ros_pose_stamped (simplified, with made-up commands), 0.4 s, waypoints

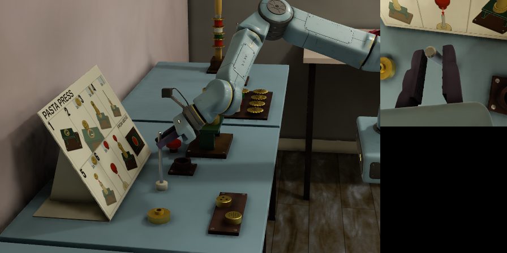R 702 316 135, 80 26 -54, 32 -95 1, 20. Camera 341 1790 727, 18 -92 -34, -98 -18 -2
pose: {position: {x: 0.7017, y: 0.3157, z: 0.1353}, orientation: {x: -0.866, y: -0.145, z: -0.472, w: 0.074}}
gripper: {position: 0.0204}

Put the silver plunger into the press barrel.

pose: {position: {x: 0.7051, y: 0.3186, z: 0.1305}, orientation: {x: -0.866, y: -0.144, z: -0.473, w: 0.075}}
gripper: {position: 0.0004}
